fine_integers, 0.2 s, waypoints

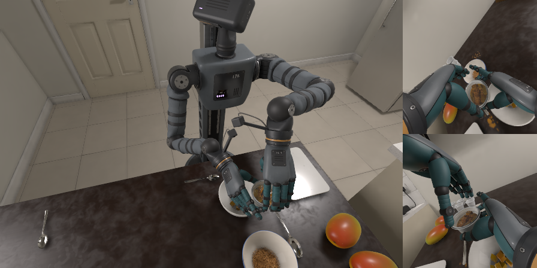R 530 -28 889, 49 77 -41, 87 -44 23, 90, tips 14 11 127, 26 143 97, 3 89 127, -14 82 125, -29 104 102. L 535 -35 947, 1 5 -100, -94 34 1, 96, tips 15 12 123, 21 -106 124, 4 -106 125, -12 -106 122, -28 -103 103. Camera 764 -272 1464, -67 16 -73, 25 97 -1
52995,-2831,88856,-19015,-13789,-14166,8996,1431,1144,12729,2642,14344,9678,307,8936,12685,-1387,8169,12511,-2869,10447,10220,53475,-3541,94723,-17802,25467,533,9600,1488,1184,12311,2069,-10555,12392,405,-10603,12517,-1219,-10618,12193,-2844,-10335,10285

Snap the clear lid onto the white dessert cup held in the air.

52982,-2827,88870,-19013,-13791,-14171,7511,1312,2411,12664,2628,14314,9672,295,8264,12624,-1322,7626,12475,-2840,10475,10221,53472,-3542,94731,-17804,25464,532,9600,1488,1165,12328,2069,-10552,12420,397,-10634,12512,-1198,-10630,12200,-2811,-10367,10293
